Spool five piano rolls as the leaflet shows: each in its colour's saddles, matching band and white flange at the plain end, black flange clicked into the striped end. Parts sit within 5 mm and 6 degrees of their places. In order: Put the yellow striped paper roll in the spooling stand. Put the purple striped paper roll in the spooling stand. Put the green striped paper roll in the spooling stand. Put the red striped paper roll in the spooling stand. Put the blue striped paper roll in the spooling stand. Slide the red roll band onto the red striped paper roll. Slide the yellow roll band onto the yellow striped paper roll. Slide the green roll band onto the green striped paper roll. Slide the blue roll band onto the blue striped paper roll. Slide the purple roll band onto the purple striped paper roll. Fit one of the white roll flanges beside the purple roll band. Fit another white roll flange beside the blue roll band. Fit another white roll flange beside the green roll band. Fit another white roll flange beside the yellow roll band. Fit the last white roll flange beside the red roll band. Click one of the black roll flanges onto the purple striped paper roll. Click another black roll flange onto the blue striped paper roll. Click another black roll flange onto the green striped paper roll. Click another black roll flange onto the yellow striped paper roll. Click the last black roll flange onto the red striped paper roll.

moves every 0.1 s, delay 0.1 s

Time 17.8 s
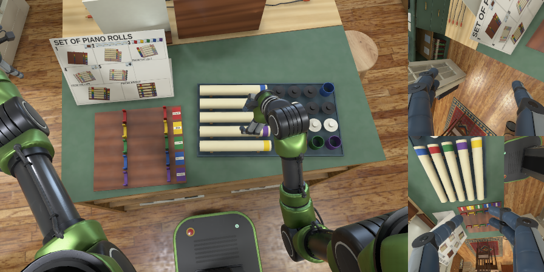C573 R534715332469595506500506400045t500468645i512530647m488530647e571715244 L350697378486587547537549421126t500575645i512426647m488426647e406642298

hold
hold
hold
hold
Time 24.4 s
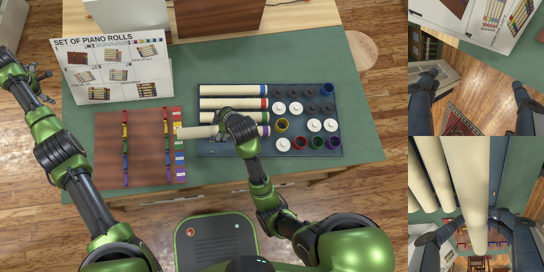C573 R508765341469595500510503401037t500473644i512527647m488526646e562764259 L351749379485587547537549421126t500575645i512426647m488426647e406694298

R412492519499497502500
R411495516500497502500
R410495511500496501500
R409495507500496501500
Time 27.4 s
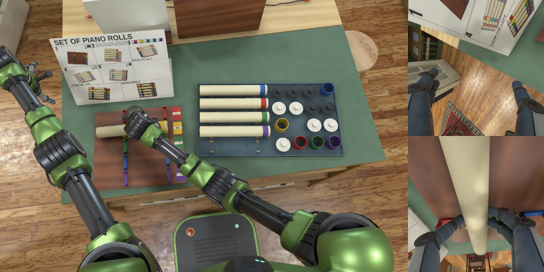C573 R428786347469595497510500400038t500472645i512528647m488527646e517738280 L350749379485587547537549421126t500575645i512426647m488426647e406694298

Rt500497500i500503500m500503500
Rt500497500i500503500m500503500
hold
Ri500502500m500503500
Rt500499501
R502499499t500499501
hold
Rt500499500
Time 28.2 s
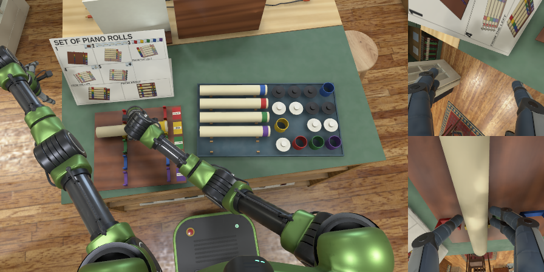C573 R428786347469595497510500400048t500467646i512532647m488532646e517738280 L351749379485587547537549421126t500575645i512426647m488426647e406694298

hold
R501499499
hold
R501497499
R501488499
R502477499t500501500i500499500
R504459499501500501500t500504499i500496499m500497499
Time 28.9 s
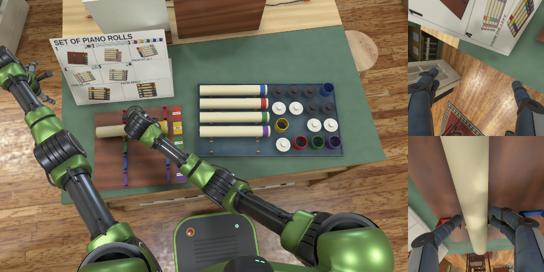C573 R428785347469595497510500400049t500467645i512532647m488532646e517738280 L350749379486587547537549421126t500575645i512426647m488426647e406694298

R511447500t500501500i500499500m500500501
R530448502501500502500m500499500
R552458504502500502500
R571474505503500503500
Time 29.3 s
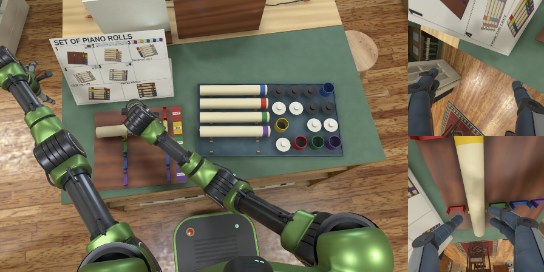C573 R433770348467594498510501400046t500468645i512531647m488531647e518739280 L350749379486587547537549421126t500575645i512426647m488426647e406694298

R581485505505500503500
R585494503506499503500
R586498500507499502500
R586500497508499502500
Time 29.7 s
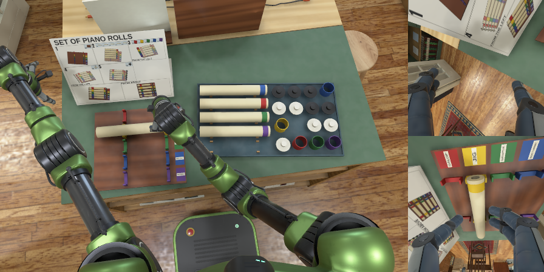C573 R457765350464593503510507401046t500468645i512531647m488531646e533750277 L351749379486587547537549421126t500575645i512426647m488426647e406694298

R586502495509499501500
R586502493510499500500
R586503492510499499500
R585504492509500498500
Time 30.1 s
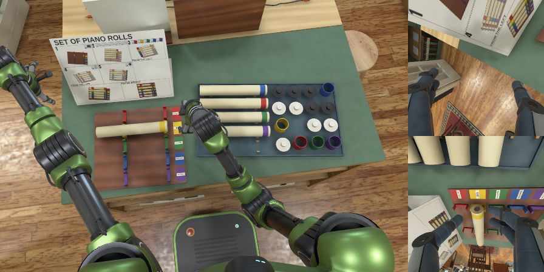C573 R484765349462592512511517402046t500468645i512531647m488531646e550760267 L351749378486587547537549421126t500575645i512426647m488426647e406694298

R585506492509502497500
R583509493507504497500
R581513494505505497500
R573515495503506498500
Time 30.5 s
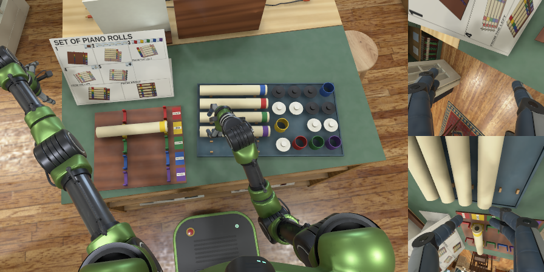C573 R514768347465591522509527404046t500468645i512531647m488531646e567766251 L351749378486587547537549421126t500575645i512426647m488426647e406694298

R562516496501507498500
R547514497501507499500
R533511498
R520506498500503500500
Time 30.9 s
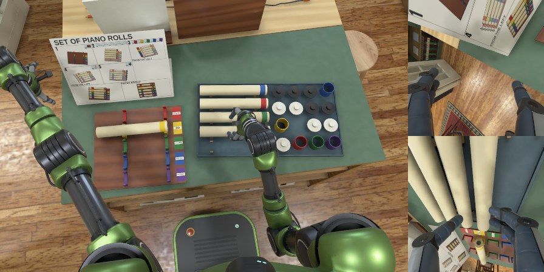C573 R530772347468591526503528404046t500468645i512531647m488531646e571767243 L351749378485587547537549421126t500575645i512426647m488426647e406694298

hold
hold
hold
R501500499
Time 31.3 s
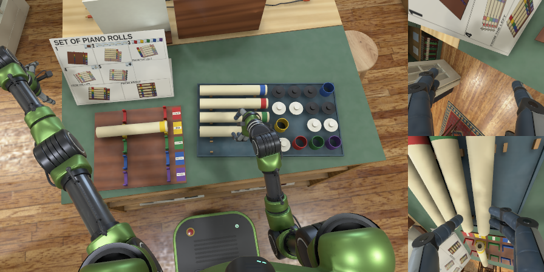C573 R533773346468591526501528404046t500468645i512531647m488531646e572767241 L351749378485587547537549421126t500575645i512426647m488426647e406693298

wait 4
R501511499
R500523499500501499500
R500533499
R500536499
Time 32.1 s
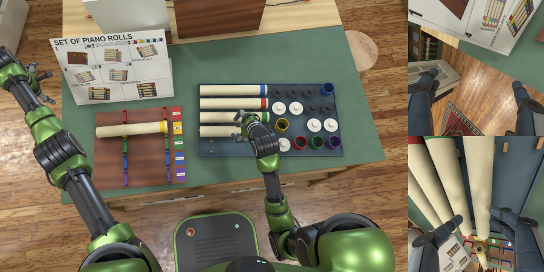C573 R533779346469592526501527404046t500468645i512531647m488531646e572767238 L351749378485587547537549421126t500575645i512426647m488426647e406694298

R501532498501500500500
R501525498t500504500i500496500m500496500
R501515499t500512500i500499500m500488500
Rt500504499i500496499m500497499
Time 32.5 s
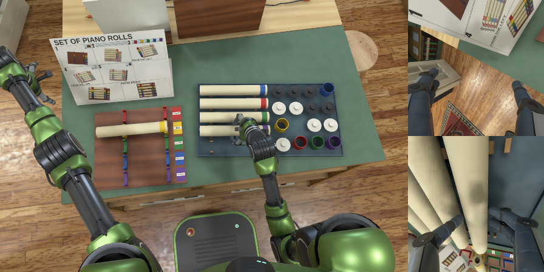C573 R533787346469592526501528404043t500469645i512530647m488529646e573767235 L351749378485587547537549421126t500575645i512426647m488426647e406694298

R501503499t500509497i500492498m500494498
Rt500515495i500487497m500489497
Rt500517495i500487497m500488497
R501500499i500487497m500488497
R501491499
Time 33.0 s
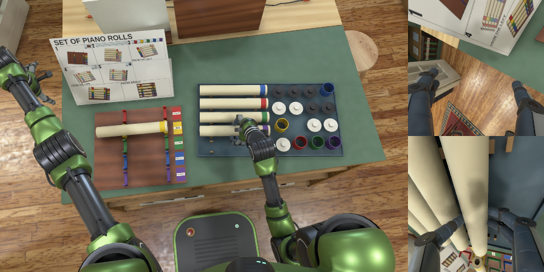C573 R533788346469591527501528404037t500472645i512527646m488526646e574767235 L351749378485587547537549421126t500575645i512426647m488426647e406693298

R501478499
R498457499m500488497
R493442497499499500500
R476439491496496501500
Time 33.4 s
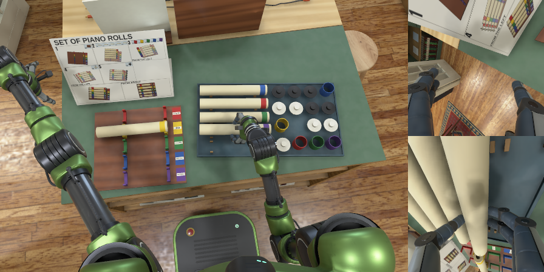C573 R532781346469591527501528404037t500473645i512527646m488526646e573767236 L351749378485587547537549421126t500575645i512426647m488426647e406694298

R457446483493494501500
R441458475491493502500
R432468468491493502500
R429478462491494503500
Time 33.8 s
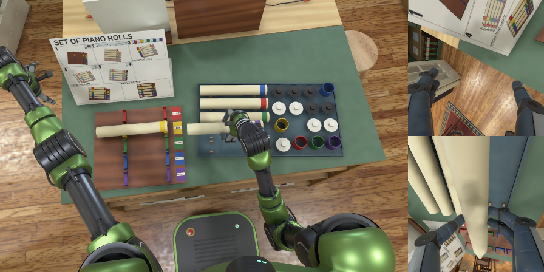C573 R519765341467593518506522403037t500473645i512527646m488526646e569766248 L351749378485587547537549421126t500575645i512426647m488426647e406694298

R427484459491495503500
R427489457491496502500
R426493457492497501500
R425496459494499501500
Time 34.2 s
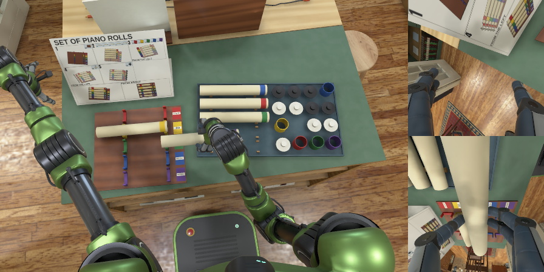C573 R492760327465593507511511401037t500473645i512527646m488526646e558764255 L351749378485587547537549421126t500575645i512426647m488426647e406694298

R424499460496499500500
R423501463497500499500
R422502464
R422504465498500498500
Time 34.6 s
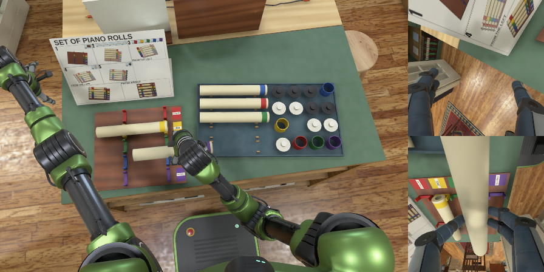C573 R470760316465594503512507401037t500473645i512527646m488526646e549762257 L351749378485587547537549421126t500575645i512426647m488426647e406694298

R423507465497500498500
R425513465496501498500
R431518465496501498500
R447527471496501499500
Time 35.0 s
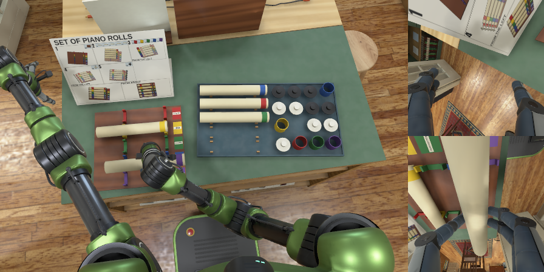C573 R443764304469595499511503401037t500473645i512527646m488526646e531756257 L350749378485587547537549421126t500575645i512426647m488426647e406694298

R464533478497501499500
R482533487498501500500
R493527494
R499517497
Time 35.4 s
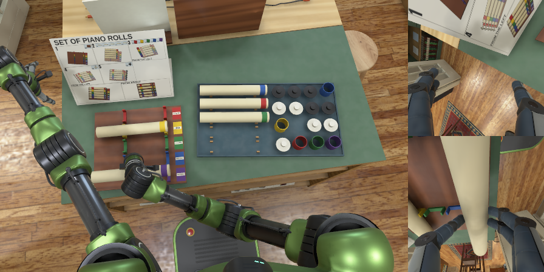C573 R433774299470595497510500400037t500473645i512527646m488526646e528754255 L351749378485587547537549421126t500575645i512426647m488426647e406694298

hold
R501503499
hold
hold
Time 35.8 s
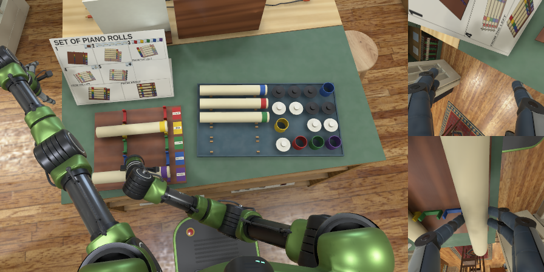C573 R433777299469595497510500400037t500473645i512527646m488526646e528755255 L351749379485587547537549421126t500575645i512426647m488426647e406694298

hold
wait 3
R501506497
R500513496
R501519496500500499500
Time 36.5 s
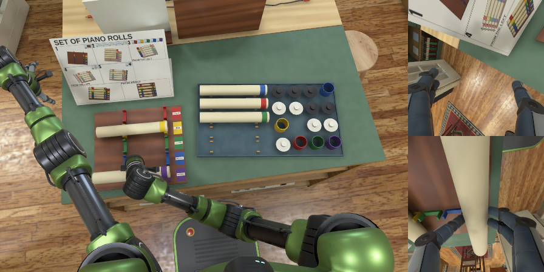C573 R433778298469595497510500400037t500473645i512527646m488526646e529755255 L351749379485587547537549421126t500575645i512426647m488426647e406694298

R501520498
R501517499
R501514499t500512497i500490498m500490498
Rt500504499i500497499m500497499
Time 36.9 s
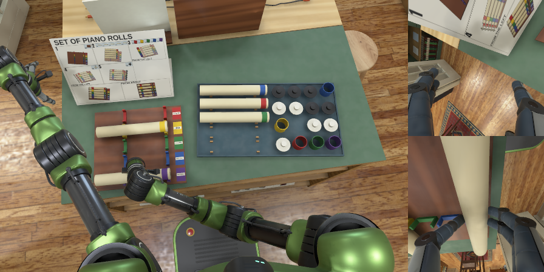C573 R433784298470595497510500400037t500473645i512527646m488526646e530756254 L351749378485587547537549421126t500575645i512426647m488426647e406694298

R501504499t500499500i500501500m500501500
Rt500498500i500502500m500502500
Rt500497500i500503500m500503500
Rt500497500i500503500m500503500
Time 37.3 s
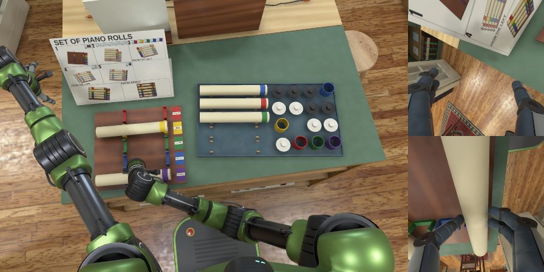C573 R433786298470595497510500400042t500470645i512530646m488529646e530756254 L351749378485587547537549421126t500575645i512426647m488426647e406694298

hold
Rm500502500
Rt500498500
hold
Rm500501500
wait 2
R501487499
R502474500
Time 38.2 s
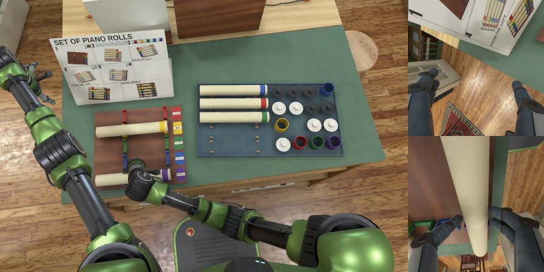C573 R433786298470595497510500400048t500467645i512532646m488532646e531756254 L351749378485587547537549421126t500575645i512426647m488426647e406694298

R506454504t500503500i500497500m500497500
R513443511501501500500t500499500i500499500m500500501
R530449526501503500500t500504500i500497500m500497500
R548465541501505499500t500500501i500501500m500501500
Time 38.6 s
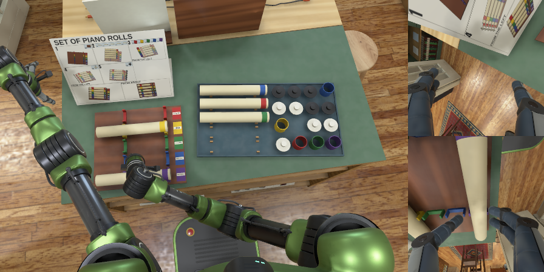C573 R435772300470595498509501400046t500468645i512530646m488531647e528755255 L351749378486587547537549421126t500575645i512426647m488426647e406694298

R563483550500505499500
R571496552500504498500m500501500
R575504551t500499500
R576508549
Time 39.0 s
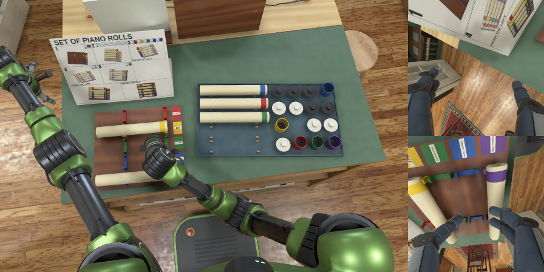C573 R454767316471596499504501400046t500468646i512531646m488531646e534757260 L351749379486587547537549421126t500575645i512426647m488426647e406694298

R577510548502500500500
R577509548504500501500
R578507548507500501500
R579503547509500501500
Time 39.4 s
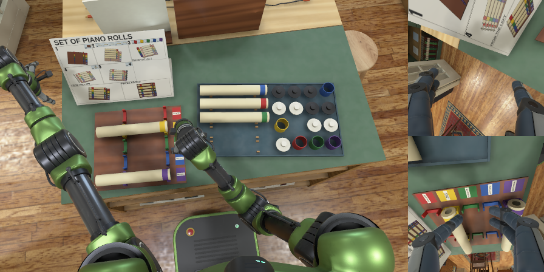C573 R481770334470595502504504400047t500468646i512531646m488531646e551762261 L351749378486587547537549421126t500575645i512426647m488426647e406694298

R579501546511500501500
R580499545512500501500
R580500544513501501500
R580501541512501500500
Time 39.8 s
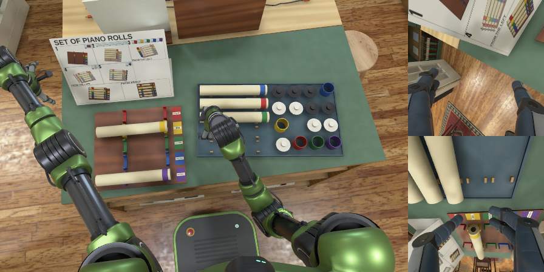C573 R503770347469594512504514401047t500468646i512531646m488531646e559764260 L351749378486587547537549421126t500575645i512426647m488426647e406694298

R575504536511502500500
R566507529509503500500
R552507521507503501500
R537507514
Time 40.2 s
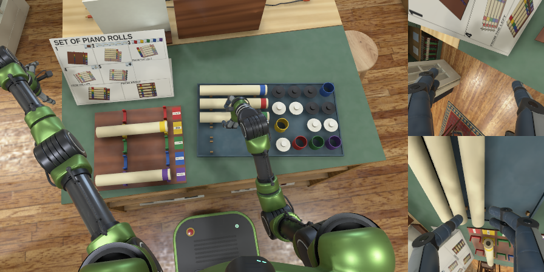C573 R526772359469592523502525403047t500468646i512531646m488531646e566765257 L351749378485587547537549421126t500575645i512426647m488426647e406694298

R522504508
hold
R505501501
hold
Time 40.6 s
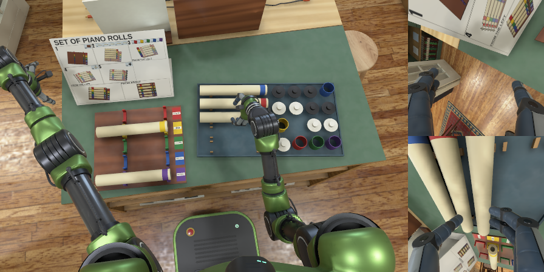C573 R532773362469591525501527404047t500468646i512531646m488531646e568765255 L351749378485587547537549421126t500575645i512426647m488426647e406694298

hold
hold
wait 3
R501510498501500500500
R500522498
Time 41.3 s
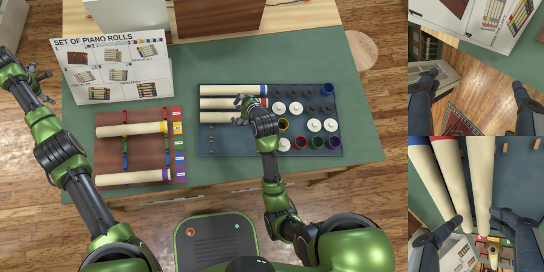C573 R533774362469591526501528404047t500468646i512531646m488531646e569766255 L351749378485587547537549421126t500575645i512426647m488426647e406694298

R500532498
R500535498
R501532498
R501526498t500504500i500496500m500496500
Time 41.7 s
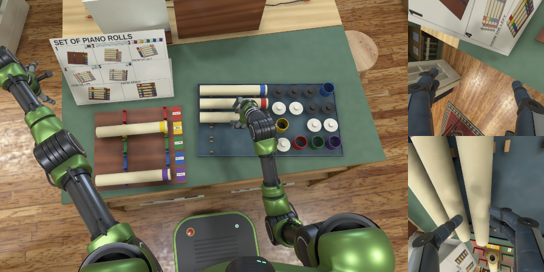C573 R532783362469591526501528404047t500468646i512531646m488531646e569766251 L351749378485587547537549421126t500575645i512426647m488426647e406694298

R501516499t500512500i500488500m500488500
Rt500503500i500498500m500499500
Rt500505498i500497499m500497499
Rt500511496i500493498m500494498
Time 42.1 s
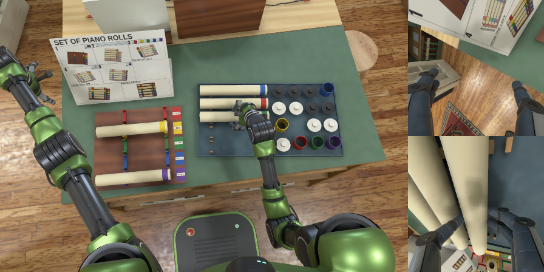C573 R532788362469591527501528404040t500471646i512528647m488527647e570766249 L351749378485587547537549421126t500575645i512426647m488426647e406694298

Rt500518494i500488497m500488497
R502500499i500488497
R502491499t500517495i500486497m500487497
R501478499
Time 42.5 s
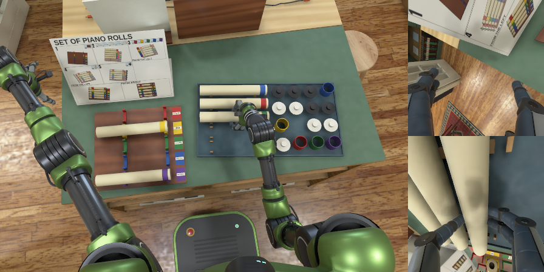C573 R532788362469591527501528404037t500473644i512527646m488526646e570766249 L351749378485587547537549421126t500575645i512426647m488426647e406694298

R499458499
R493442499500499500500t500515496i500486496
R475440497500497500500
R455446494499495501500
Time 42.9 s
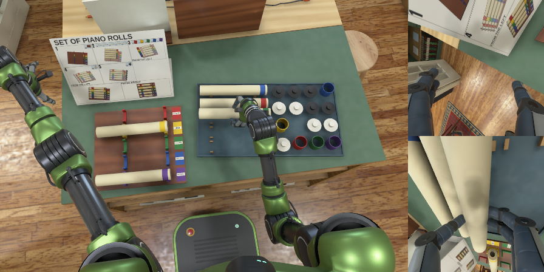C573 R531776362469591526501528404036t500474644i512528647m488526646e569766252 L351749378485587547537549421126t500575645i512426647m488426647e406694298

R438457489498493502500
R429466485497493503500
R424474480496494504500
R423480476496495504500
